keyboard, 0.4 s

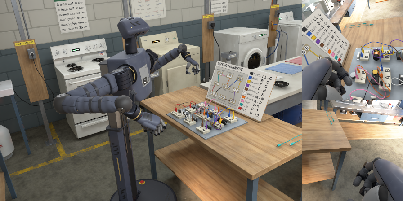R -33 592 1056, 6 94 34, 99 0 -16, 13, tips 17 27 107, 17 67 108, 7 43 74, -10 40 66, -21 40 59. L 255 591 1868, -16 94 -30, -87 0 49, 14, tips 17 -27 107, 17 -67 108, 6 -44 74, -10 -41 66, -21 -39 59. Base. Camera 865, -3 38 92, 100 8 0

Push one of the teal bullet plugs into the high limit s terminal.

B 8 0 -0.3
